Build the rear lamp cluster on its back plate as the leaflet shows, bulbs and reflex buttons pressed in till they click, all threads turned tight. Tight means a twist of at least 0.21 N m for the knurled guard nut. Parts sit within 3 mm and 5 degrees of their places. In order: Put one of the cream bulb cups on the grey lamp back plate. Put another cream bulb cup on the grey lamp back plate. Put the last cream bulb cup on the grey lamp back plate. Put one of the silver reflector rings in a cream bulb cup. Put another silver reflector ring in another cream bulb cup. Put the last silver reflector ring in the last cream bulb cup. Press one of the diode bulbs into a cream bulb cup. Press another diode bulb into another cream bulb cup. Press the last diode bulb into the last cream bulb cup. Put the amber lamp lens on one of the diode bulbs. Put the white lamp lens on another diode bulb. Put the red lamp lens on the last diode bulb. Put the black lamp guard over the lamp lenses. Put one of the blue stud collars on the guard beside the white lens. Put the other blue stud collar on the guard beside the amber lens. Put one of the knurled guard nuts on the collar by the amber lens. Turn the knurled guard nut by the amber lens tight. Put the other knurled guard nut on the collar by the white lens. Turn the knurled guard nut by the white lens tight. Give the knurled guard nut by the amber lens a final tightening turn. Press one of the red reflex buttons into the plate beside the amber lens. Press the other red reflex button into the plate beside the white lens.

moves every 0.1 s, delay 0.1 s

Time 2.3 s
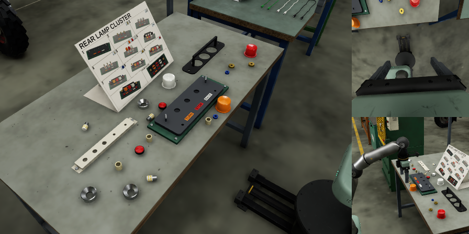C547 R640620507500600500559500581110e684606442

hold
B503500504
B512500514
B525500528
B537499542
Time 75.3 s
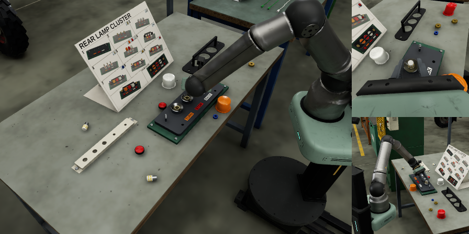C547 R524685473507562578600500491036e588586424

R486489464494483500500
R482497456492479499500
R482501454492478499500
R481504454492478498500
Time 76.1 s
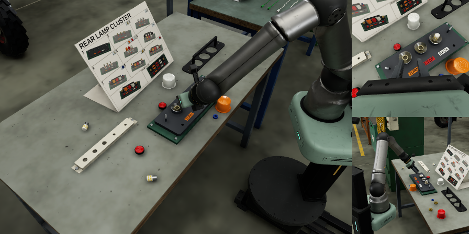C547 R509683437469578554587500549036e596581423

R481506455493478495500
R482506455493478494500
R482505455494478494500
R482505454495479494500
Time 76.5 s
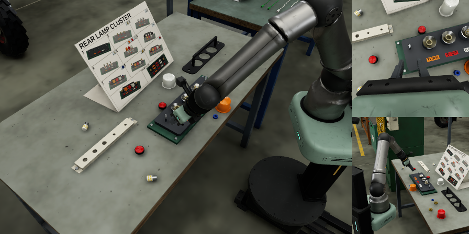C547 R501685416461586534566500575036e592583424

R481505454495479493500
R481506455496478493500
R482506455496478493500e475521507
R482507455497478492500
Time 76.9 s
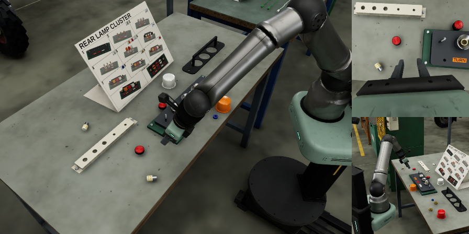C547 R493687396462591516537499593036e582591426

R481508456498478492500
R483510458498480493500
R486512464499483494500
R490513474499487495500
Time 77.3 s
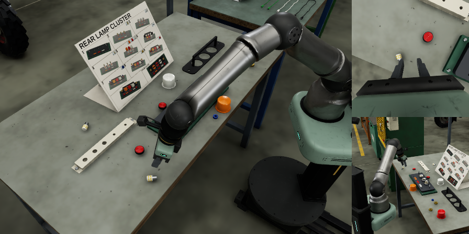C547 R484692376472596502504499600036e571606424

R495514485499493497500
R497510494500497499500
R499507498
R500504500
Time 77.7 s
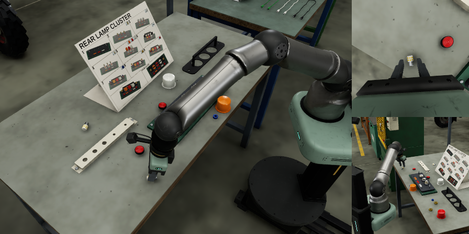C547 R483696371475597499497500600036e568612422

hold
hold
R500505501500497501500
R500511501500495501500
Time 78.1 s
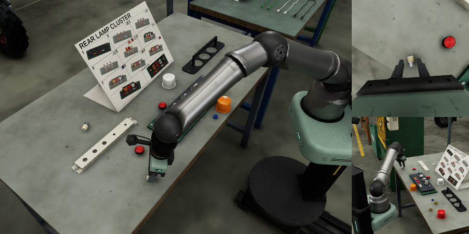C547 R483697371474597499496500600036e568612422

R500513501500496500500
R500512500500497499500
R500508500
R500505500
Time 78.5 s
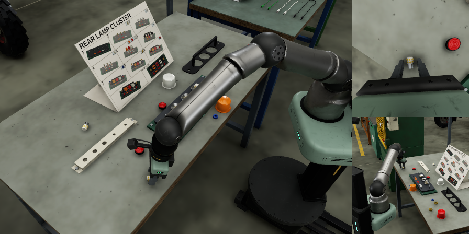C547 R483702372475597498491500600036e566614423

hold
hold
hold
R500500500500500500473
hold
